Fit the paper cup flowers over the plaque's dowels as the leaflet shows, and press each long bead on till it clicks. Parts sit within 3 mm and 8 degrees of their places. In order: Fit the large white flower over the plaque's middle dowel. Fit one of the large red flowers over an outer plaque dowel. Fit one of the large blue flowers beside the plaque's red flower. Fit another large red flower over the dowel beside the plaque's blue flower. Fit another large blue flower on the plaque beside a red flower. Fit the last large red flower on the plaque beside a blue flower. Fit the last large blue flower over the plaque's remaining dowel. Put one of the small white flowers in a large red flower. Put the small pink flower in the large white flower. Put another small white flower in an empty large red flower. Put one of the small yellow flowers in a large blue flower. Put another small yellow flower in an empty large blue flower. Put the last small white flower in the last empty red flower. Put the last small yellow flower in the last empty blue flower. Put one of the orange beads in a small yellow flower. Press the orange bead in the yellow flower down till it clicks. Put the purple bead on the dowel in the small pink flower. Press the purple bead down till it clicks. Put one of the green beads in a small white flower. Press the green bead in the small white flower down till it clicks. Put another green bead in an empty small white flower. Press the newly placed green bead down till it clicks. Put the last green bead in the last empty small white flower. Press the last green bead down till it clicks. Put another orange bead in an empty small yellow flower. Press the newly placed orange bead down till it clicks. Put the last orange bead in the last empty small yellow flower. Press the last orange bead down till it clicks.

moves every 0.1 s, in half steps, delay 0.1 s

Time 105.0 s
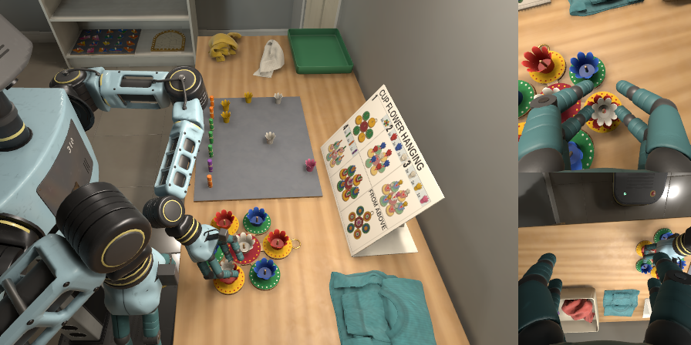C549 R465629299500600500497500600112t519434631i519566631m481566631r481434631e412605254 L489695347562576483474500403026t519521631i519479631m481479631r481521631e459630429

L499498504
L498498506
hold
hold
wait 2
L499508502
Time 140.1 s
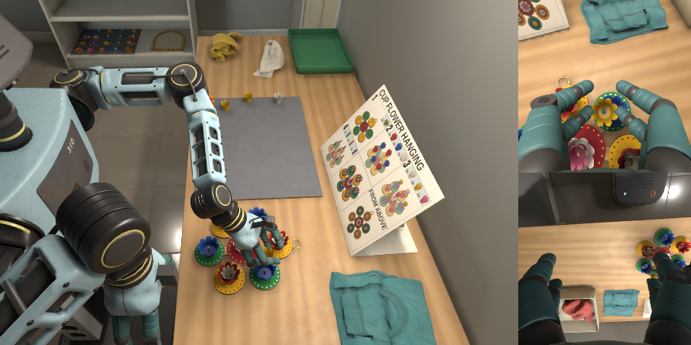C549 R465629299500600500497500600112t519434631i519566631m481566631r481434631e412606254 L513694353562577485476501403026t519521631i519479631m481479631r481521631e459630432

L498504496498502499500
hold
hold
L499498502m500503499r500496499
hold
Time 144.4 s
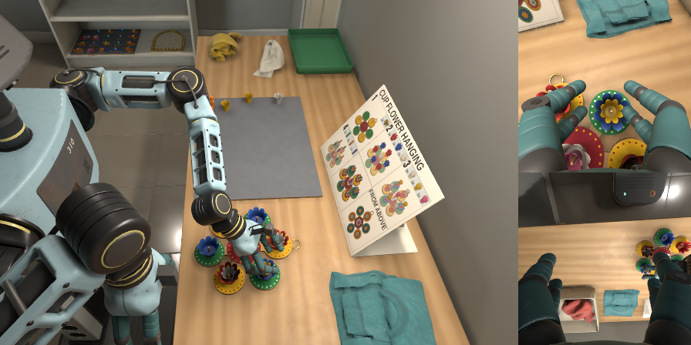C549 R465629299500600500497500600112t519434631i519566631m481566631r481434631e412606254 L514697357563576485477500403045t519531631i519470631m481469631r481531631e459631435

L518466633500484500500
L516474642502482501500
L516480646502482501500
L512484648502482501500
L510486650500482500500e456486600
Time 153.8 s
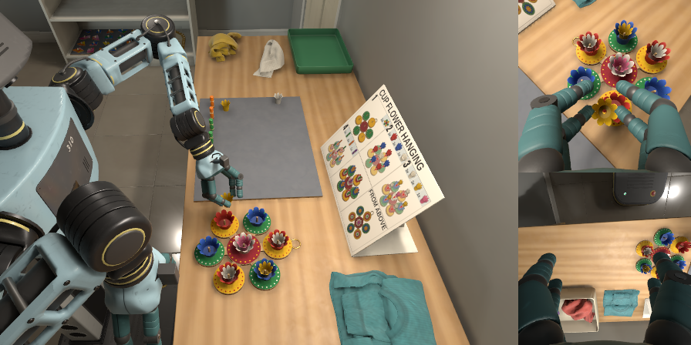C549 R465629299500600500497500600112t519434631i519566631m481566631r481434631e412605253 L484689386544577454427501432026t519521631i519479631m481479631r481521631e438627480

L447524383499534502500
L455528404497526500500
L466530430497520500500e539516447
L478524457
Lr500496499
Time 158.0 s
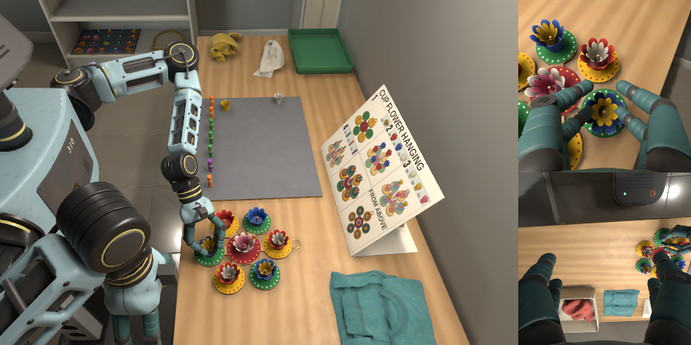C549 R465629299500600500497500600112t519434631i519566631m481566631r481434631e412606254 L474703364533577445414500449026t519521631i519479631m481479631r481521631e450635466

L499498502m500498500r500502499
L499496502t500504500i500496500m500497500r500504499
L499490502t500507500i500493500m500491500r500509500
L500482503
L510468520498494499500m500494500
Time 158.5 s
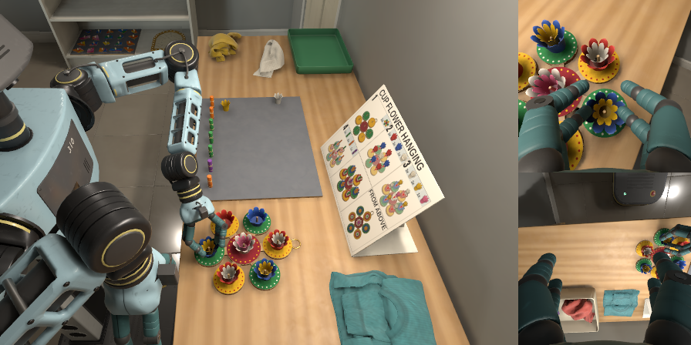C549 R465629299500600500497500600112t519434631i519566631m481566631r481434631e412606254 L474702364533577445414500449041t519529631i519472631m481472631r481528631e450634466

L524456541500488500500
L543454572500480500500e462466552
L560458599500474500500e449464562
L569466617500470500500
L571474626500468500500
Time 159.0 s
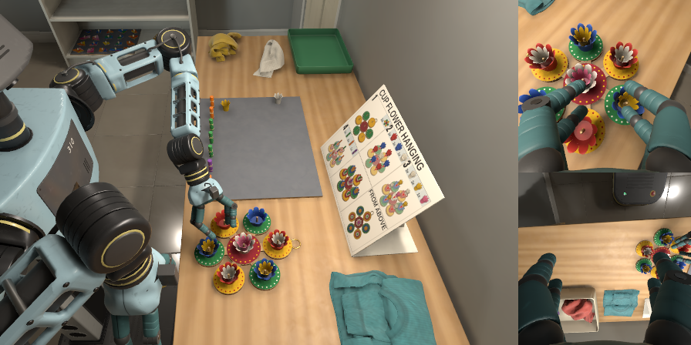C549 R465629299500600500497500600112t519434631i519566631m481566631r481434631e412606254 L482695376538577449420500440045t519531631i519470631m481470631r481530631e445630473

L571480631500466500500
L569484632500466500500
L567486636501466498500
L564490636501464498500e440500542
L562492639501464498500
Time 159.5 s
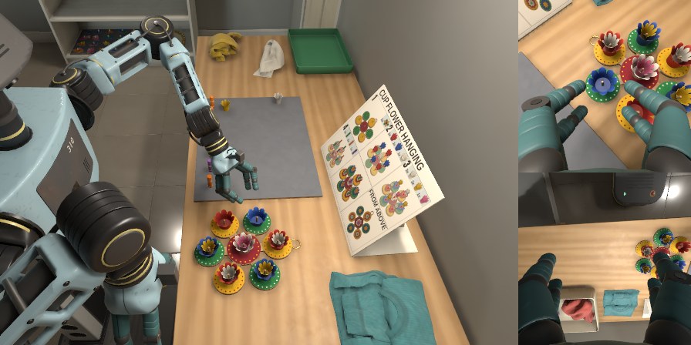C549 R465629299500600500497500600112t519434631i519566631m481566631r481434631e412606254 L496691402549577458435500424045t519531631i519470631m481470631r481530631e431628486

L560492638500464500500
L556494640500464500500
L553496640500464500500
L549498642501464498500
L548498644503464500500e468506515
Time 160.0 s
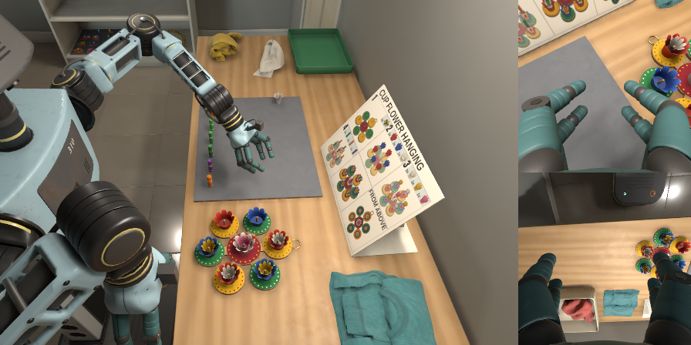C549 R465629299500600500497500600112t519434631i519566631m481566631r481434631e412606254 L509690432558576472458499409045t519531631i519470631m481470631r481530631e419630494

L544498646503464500500e473504512
L541500646502464501500e478498508
L538502646500464500500
L536502647501464498500
L533502647501464498500
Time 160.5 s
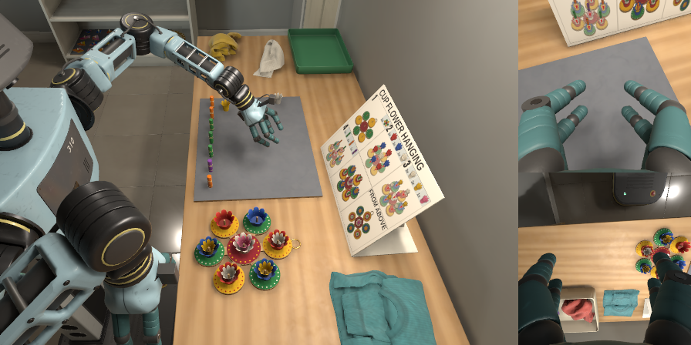C549 R465629299500600500497500600112t519434631i519566631m481566631r481434631e412606254 L518691462563577487481499402045t519531631i519470631m481470631r481530631e414631496

L530504647501464498500
L527504648501464498500
L524506648503464500500
L522508648503464500500
L519508649503464500500e526496490
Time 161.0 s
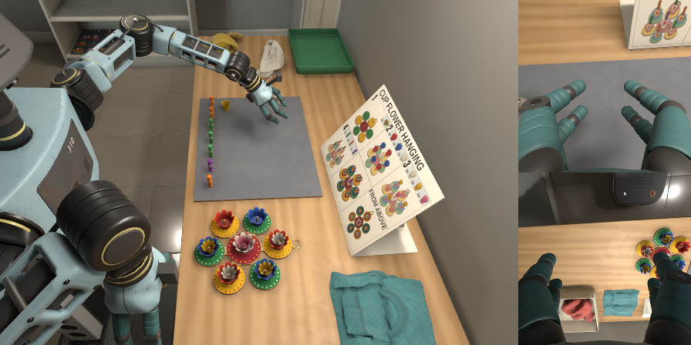C549 R465629299500600500497500600112t519434631i519566631m481566631r481434631e412606254 L524692488564577501502499400045t519531631i519470631m481470631r481530631e413632496

L514512648501464498500
L513512647501466498500
L510516640501468498500
L506518629503470500500
L505522605503474500500
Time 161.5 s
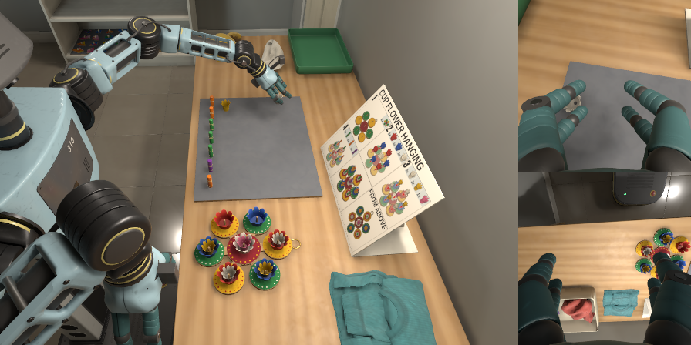C549 R465629299500600500497500600112t519434631i519566631m481566631r481434631e412606254 L527695520562577516527499404045t519531631i519470631m481470631r481530631e420633493

L501524580503480500500
L502520550
L500512526
hold
hold
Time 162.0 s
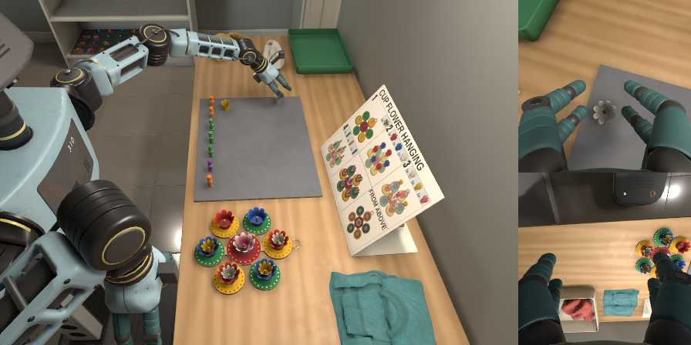C549 R465629299500600500497500600112t519434631i519566631m481566631r481434631e412606254 L527699531560577522535499406045t519531631i519470631m481470631r481530631e425636490

hold
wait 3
L498498496
hold
L498496496
hold
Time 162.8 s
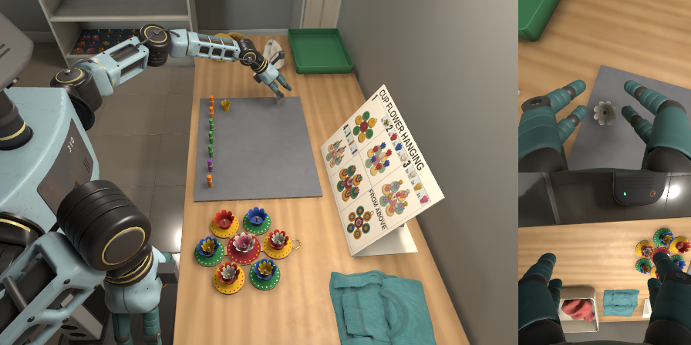C549 R465629299500600500497500600112t519434631i519566631m481566631r481434631e412606254 L527699531560577522535500406045t519531631i519470631m481470631r481530631e426637490

hold
L497498498
hold
L497500498
L497512498
L497528498t500495500i500505500m500505500r500496500
L497538498
L497536498t500495500i500505500m500505500r500496500
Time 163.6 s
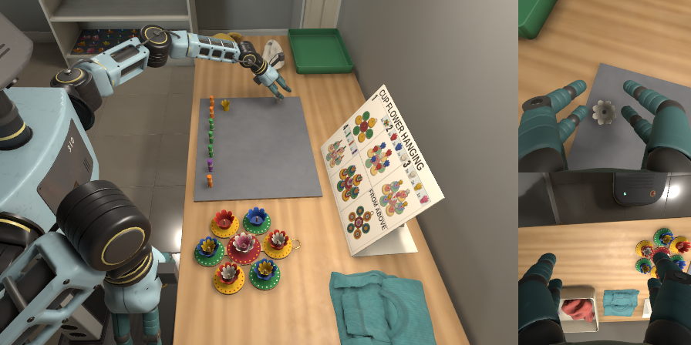C549 R465629299500600500497500600112t519434631i519566631m481566631r481434631e412606254 L527702531560577522535500406041t519528631i519472631m481471631r481529631e426637490

L497526498t500496500i500504500m500504500r500496500
Lt500499500i500501500m500501500r500499500
Lt500496499i500506499m500506499r500494499
Lt500497500i500503500m500503500r500497500
Lm500503500r500496500
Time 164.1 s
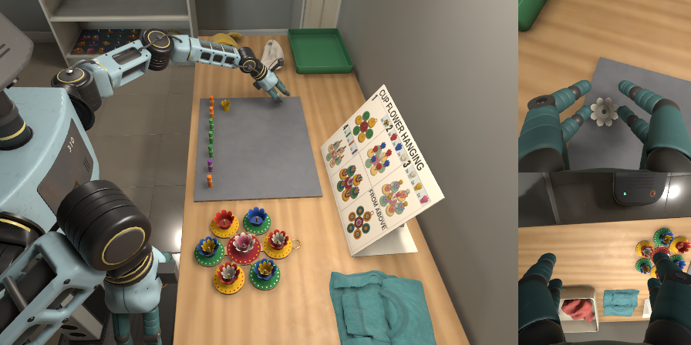C549 R465629299500600500497500600112t519434631i519566631m481566631r481434631e412606254 L527706531560577522535500406029t519523631i519478631m481477631r481524630e427639489

Lt500498500i500504499m500504499r500497500
Lt500495498i500508497m500509497r500492498
L498496499t500493498i500512496m500512496r500489497
L498490499t500501501i500497501m500500501r500498501
L498480499
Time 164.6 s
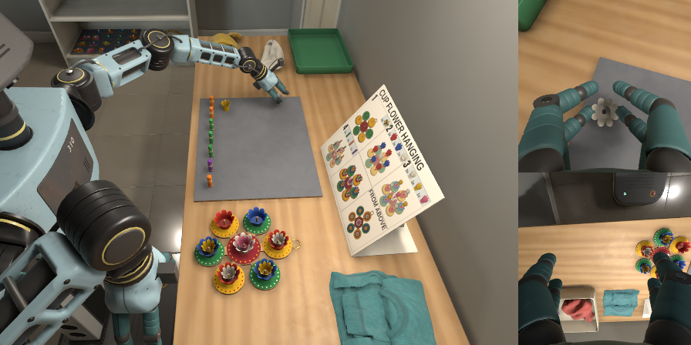C549 R465629299500600500497500600112t519434631i519566631m481566631r481434631e412606254 L527706531560577522535500406014t519516629i519487628m481480630r481522630e427639489

L498464499
L497452498
L497458498t500501500
L497472498r500498499
hold
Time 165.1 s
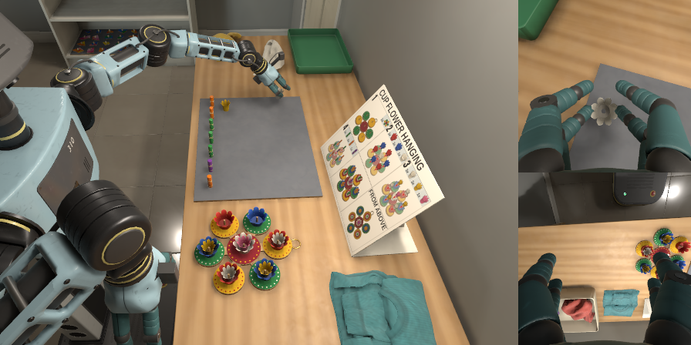C549 R465629299500600500497500600112t519434631i519566631m481566631r481434631e412606254 L527699531560576522535500406026t519521631i519479631m481478632r481522632e425637490

Lm500502499
hold
Lm500503499
Lr500498499
L497496498
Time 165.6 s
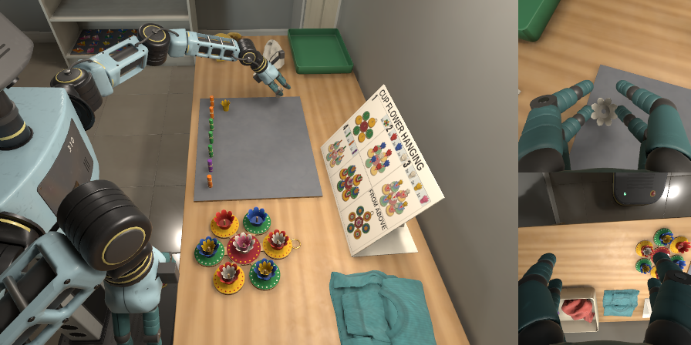C549 R465629299500600500497500600112t519434631i519566631m481566631r481434631e412606254 L527698531560577522535500406026t519521631i519479631m481478631r481522631e425636491

L494482488500498500500
L491464473m500503499
L482452445
L475450418500498500500r500497500
L466456390500496500500m500503500
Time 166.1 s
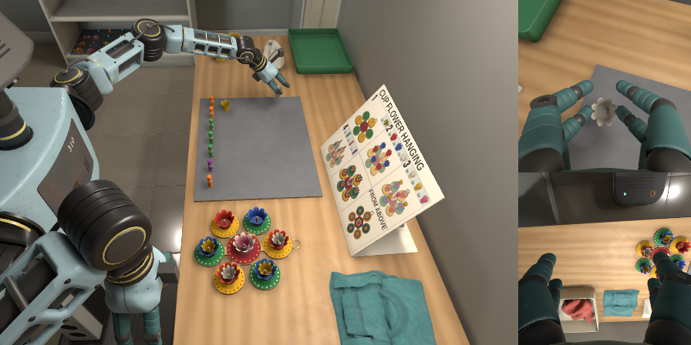C549 R465629299500600500497500600112t519434631i519566631m481566631r481434631e412606254 L526694526560577523536500407026t519521631i519479631m481478631r481522631e422634492

L461460371500496500500e447482520
L458468358500496500500e455488516
L456474354500496500500m500504499r500497499e470492509
L456482352500494500500e484494505
L454486350
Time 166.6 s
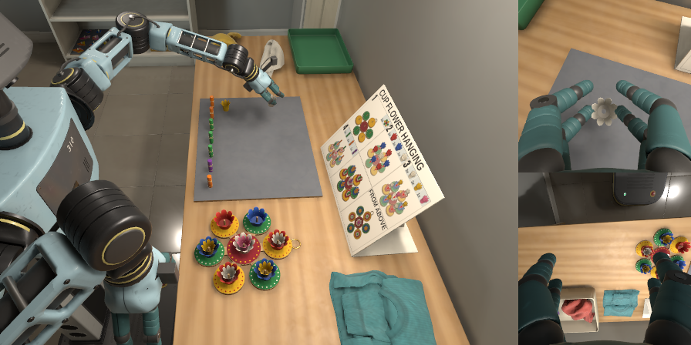C549 R465629299500600500497500600112t519434631i519566631m481566631r481434631e412605254 L518687500559576525539500408026t519521631i519479631m481479631r481521631e411630496

L454490350499494502500
L454492350
L454494350499496502500
L454496350500496500500e548478481
L454498350500496500500e562474472
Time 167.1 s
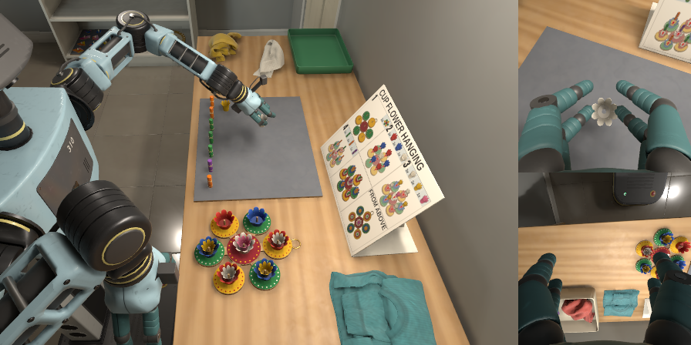C549 R465629299500600500497500600112t519434631i519566631m481566631r481434631e412606254 L509685468558576528542500409026t519521631i519479631m481479631r481521631e414629495

L453502349500494500500e574468464
L453504349499494502500
L453506349
L453508352499496502500r500496499
L453510352499496502500
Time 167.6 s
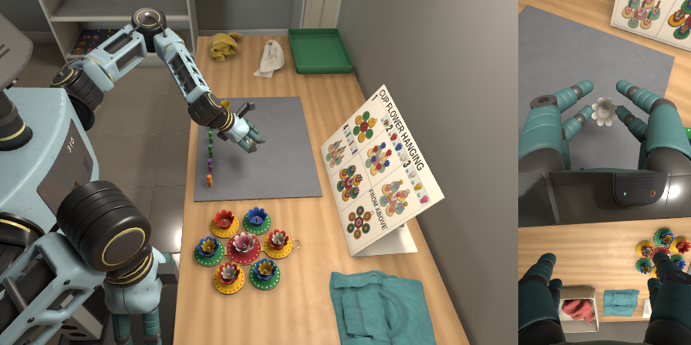C549 R465629299500600500497500600112t519434631i519566631m481566631r481434631e412606254 L500686439557576530546500411026t519521631i519479631m481479631r481521631e431623486

L453510352499496502500
L453512352499494502500e600490385
L453516352
L453520355500496500500
L456524362500496500500
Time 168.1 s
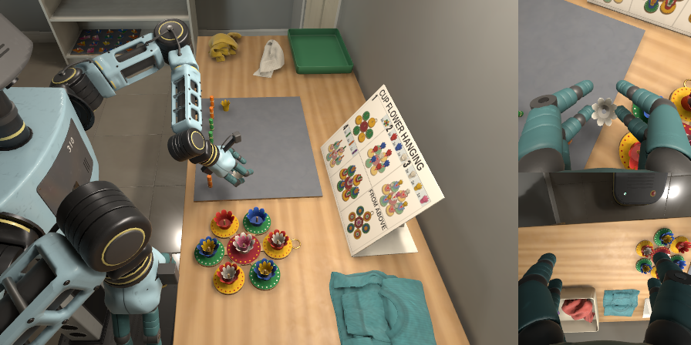C549 R465629299500600500497500600112t519434631i519566631m481566631r481434631e412605254 L492688412556577532549500413026t519521631i519479631m481479631r481521631e447622469

L459526374
L464530399498496499500
L473534424m500503498
L483528454
L490516477
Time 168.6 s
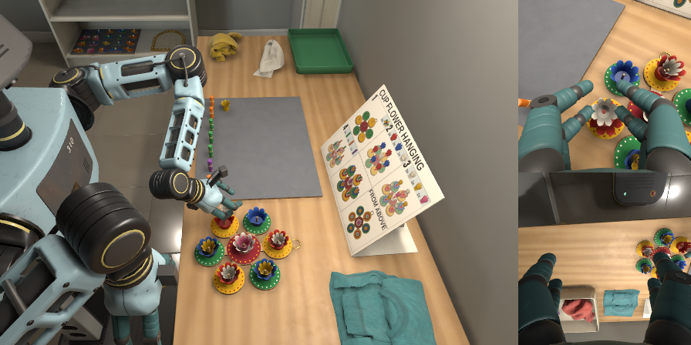C549 R465629299500600500497500600112t519434631i519566631m481566631r481434631e412605254 L486694390555576534551500414026t519521631i519479631m481479631r481521631e457626445

Lm500503499
hold
Lm500503500
hold
hold
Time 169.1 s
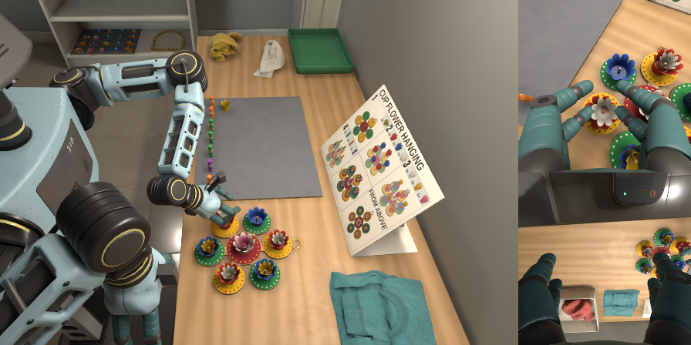C549 R465629299500600500497500600112t519434631i519566631m481566631r481434631e412605254 L485695388556576533551500414026t519521631i519479631m481479631r481521631e458628442

Lm500503500
L496500505
L498500506
L498500506
hold
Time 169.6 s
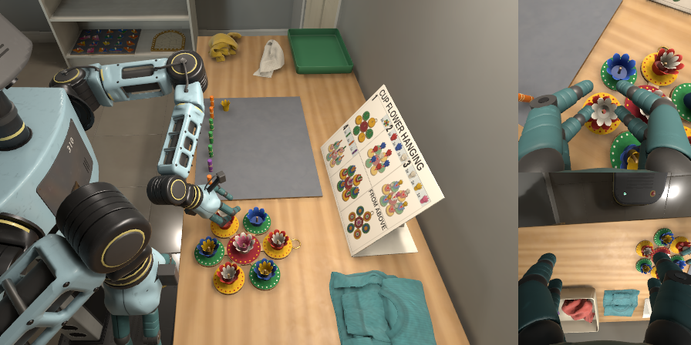C549 R465629299500600500497500600112t519434631i519566631m481566631r481434631e412605254 L485695389556576533551500414026t519521631i519479631m481479631r481521631e458628443

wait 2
L495506504
L492512504
L492518504
L495520504
L496520502
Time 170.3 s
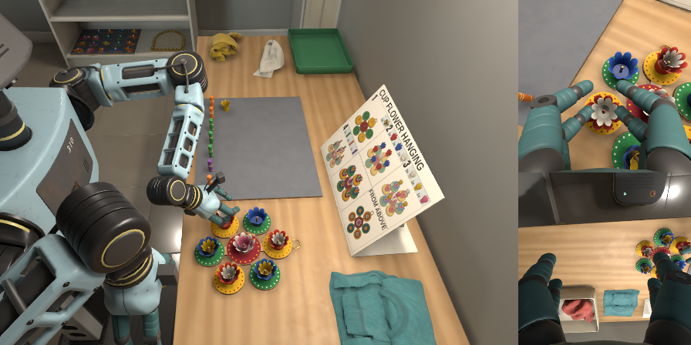C549 R465629299500600500497500600112t519434631i519566631m481566631r481434631e412605254 L484697389556576533551500414026t519521631i519479631m481479631r481521631e458629443

L496518502m500504499
L496520502
L499520502
L499518502
L499514502
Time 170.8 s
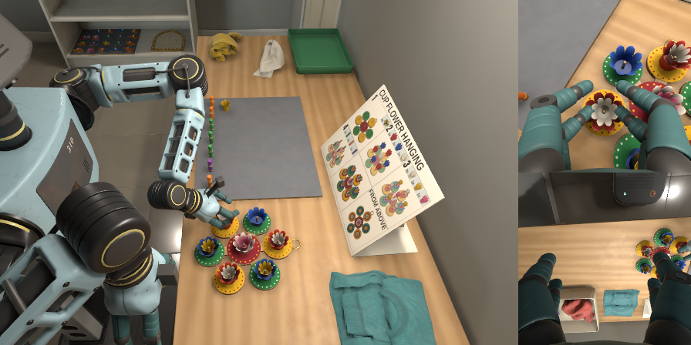C549 R465629299500600500497500600112t519434631i519566631m481566631r481434631e412605254 L484701389556576533551500414026t519521631i519479631m481479631r481521631e459631442

hold
hold
hold
hold
Lt500504500i500496500m500499499r500501499
L499496502t500506500i500494500m500496499r500504499
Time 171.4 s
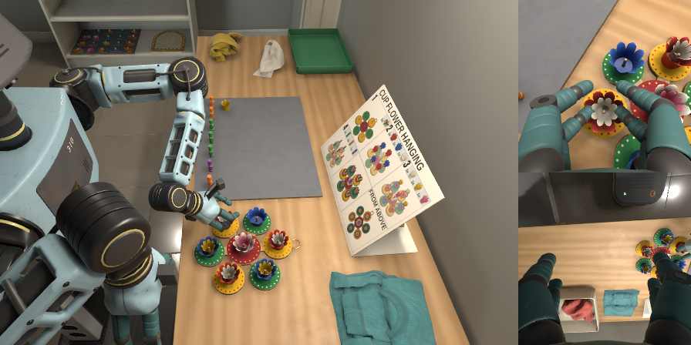C549 R465629299500600500497500600112t519434631i519566631m481566631r481434631e412605254 L484703389556576533551500414026t519521631i519479631m481479631r481521631e459632442

L499490502t500509500i500491500m500491499r500509499
L499480504t500506500m500491500r500509500
L503466522500494500500m500494501
L512454547499486502500r500503501
L520452582499476502500
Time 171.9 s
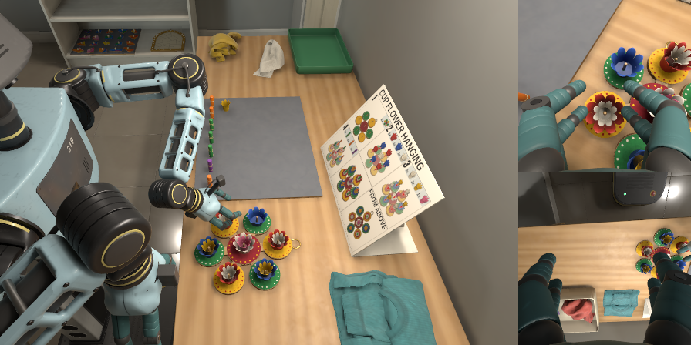C549 R465629299500600500497500600112t519434631i519566631m481566631r481434631e412605254 L484700391555576534552500415044t519530631i519470631m481470631r481530630e458630443

L527456609500468500500
L527466628500464500500e467474585
L526472636502462501500
L523480640502462501500
L518484643502464501500
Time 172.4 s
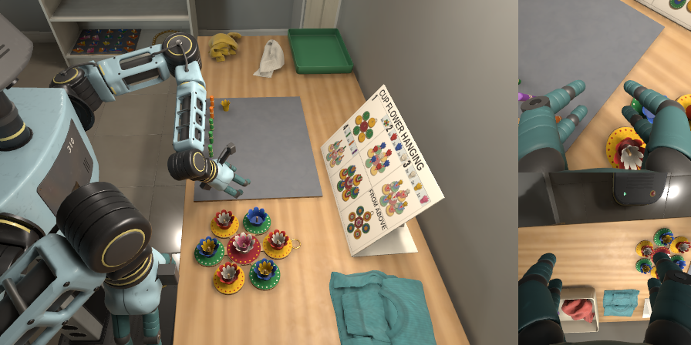C549 R465629299500600500497500600112t519434631i519566631m481566631r481434631e412606254 L490692413546577544569500428045t519530631i519469631m481469631r481531631e453625458

L515488643501464498500
L510492644501466498500
L506494646503468500500
L500496647502470501500
L494498648502472501500
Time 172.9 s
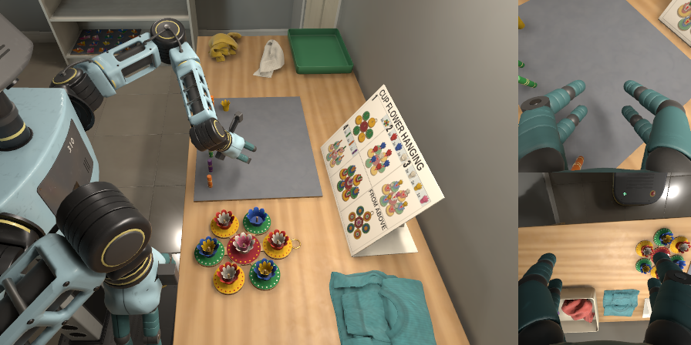C549 R465629299500600500497500600112t519434631i519566631m481566631r481434631e412606254 L492690442534577554584500446045t519530631i519469631m481469631r481531631e442625476

L490500647500476500500e420506567
L486500646501478498500
L481502642501480498500
L475504643503480500500
L471508642502482501500
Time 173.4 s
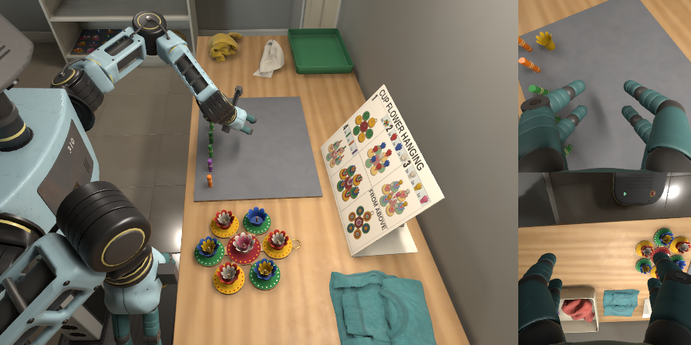C549 R465629299500600500497500600112t519434631i519566631m481566631r481434631e412606254 L490691471525577558592500460045t519530631i519469631m481469631r481531631e426627490

L466508641502486501500
L462510640501488498500
L458514639501490498500
L454518637501492498500
L452520627503494500500
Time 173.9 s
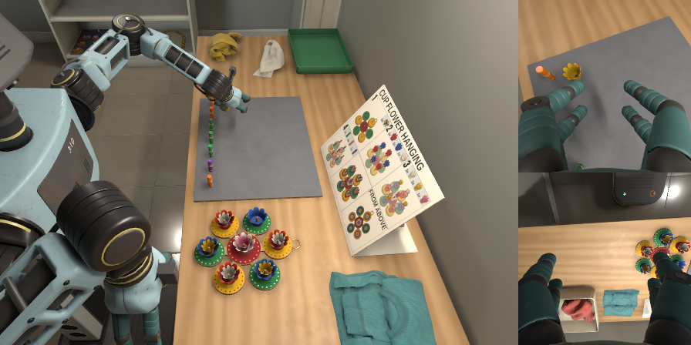C549 R465629299500600500497500600112t519434631i519566631m481566631r481434631e412606254 L483693501520578560595500469045t519530631i519469631m481469631r481531631e404634498

L453522616
L462526592
L469528569
L480522542
hold
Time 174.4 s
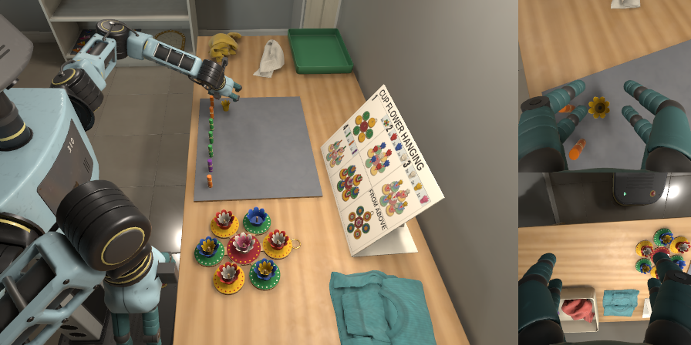C549 R465629299500600500497500600112t519434631i519566631m481566631r481434631e412606254 L476698519518577561596500471045t519530631i519469631m481469631r481531631e393638500

hold
hold
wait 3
L498498496
hold
L498498496
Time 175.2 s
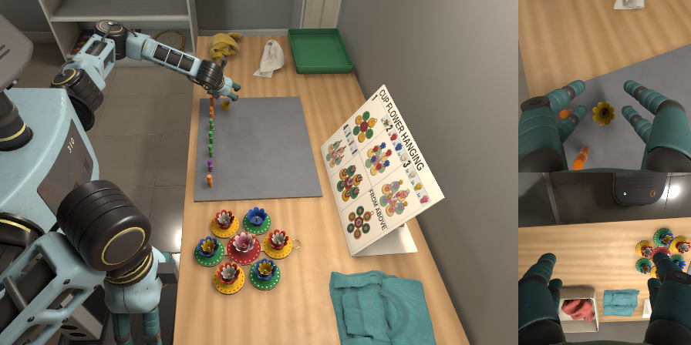C549 R465629299500600500497500600112t519434631i519566631m481566631r481434631e412606254 L475699520519577561596500471045t519530631i519469631m481469631r481531631e392639500

hold
hold
hold
L497514498
L497530498t500495500i500505500m500505500r500495500
L496538499
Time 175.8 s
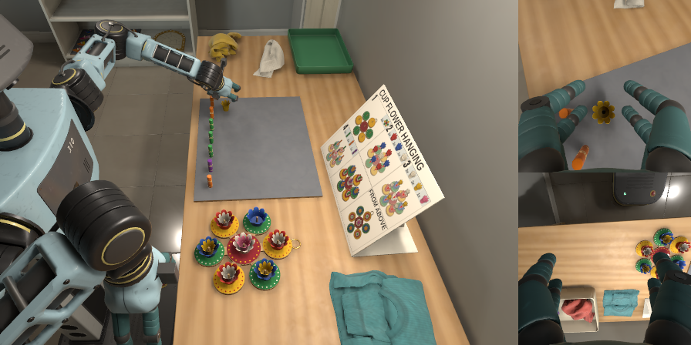C549 R465629299500600500497500600112t519434631i519566631m481566631r481434631e412606254 L475700520519577561596500471045t519530631i519469631m481469631r481531631e392639500

L496536499t500495500i500505500m500506500r500495500
L496524499t500496500i500505500m500505500r500495500
Lt500496499i500505499m500506499r500494499
L498504499t500499500i500502500m500502500r500497500
Lt500496499i500505499m500506499r500495499
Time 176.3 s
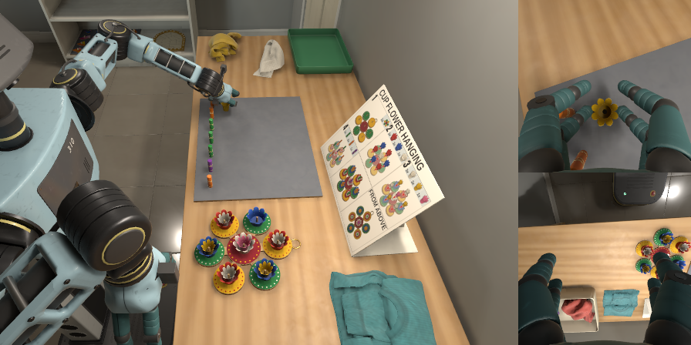C549 R465629299500600500497500600112t519434631i519566631m481566631r481434631e412606254 L475706520518577561596500471030t519523631i519477631m481477631r481523631e394638500

Lt500494498i500509498m500510497r500491497
Lt500491498i500512497m500513496r500487496
Lt500494498
L498498499t500504502i500495502m500500501r500500501
L498490499r500500501
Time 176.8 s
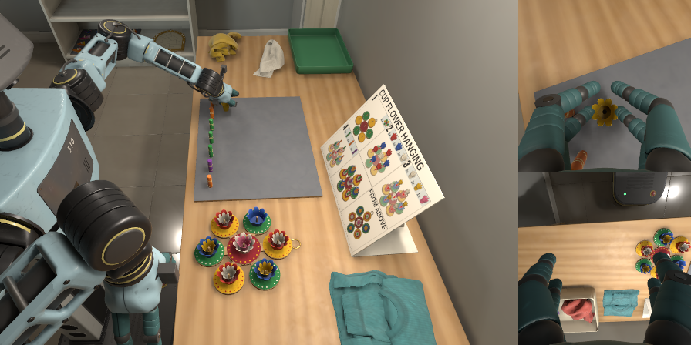C549 R465629299500600500497500600112t519434631i519566631m481566631r481434631e412606254 L475706520519577561596500471013t519516629i519487629m481479631r481521631e394638500

L498480499
L498462499
L498452499
L498460499m500501499
Lr500498500
